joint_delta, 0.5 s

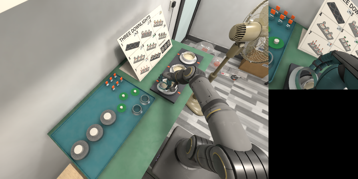R joints 75 -19 25 128 41 43 -45, 351 -197 96, 6 11 -99, 90 -44 0, 44, tips 13 11 104, 20 68 105, 5 68 105. Torso joints 479. Base. Camera 234 185 688, 34 -38 -86, -80 -60 -5

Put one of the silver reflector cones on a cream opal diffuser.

R524587469465483460471485t501516497i499490499m500492498 B500500500
